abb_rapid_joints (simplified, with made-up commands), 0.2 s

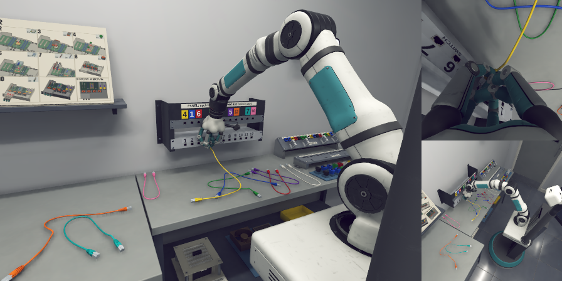R joints -4 31 86 1 45 -91, 727 51 1013, 30 3 -95, -8 100 0, 6, tips 0 -3 139, -14 4 115, 6 10 140, -6 17 141, 21 8 90. Torso joints 654. Base. Camera -142 447 1308, 87 -40 -27, -41 -91 2
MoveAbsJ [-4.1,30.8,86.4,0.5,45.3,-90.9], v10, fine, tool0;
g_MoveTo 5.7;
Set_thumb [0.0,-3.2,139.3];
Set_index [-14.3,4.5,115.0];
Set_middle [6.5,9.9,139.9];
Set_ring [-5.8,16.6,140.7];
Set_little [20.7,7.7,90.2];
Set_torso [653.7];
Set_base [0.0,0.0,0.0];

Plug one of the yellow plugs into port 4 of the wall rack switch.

MoveAbsJ [-4.7,30.9,86.1,-0.8,45.5,-87.2], v30, fine, tool0;
g_MoveTo 0.0;
Set_thumb [0.0,10.6,128.6];
Set_index [-19.1,6.3,106.7];
Set_middle [2.0,0.2,132.7];
Set_ring [-4.8,5.2,135.7];
Set_little [19.8,6.8,93.7];
Set_base [0.1,0.0,0.0];
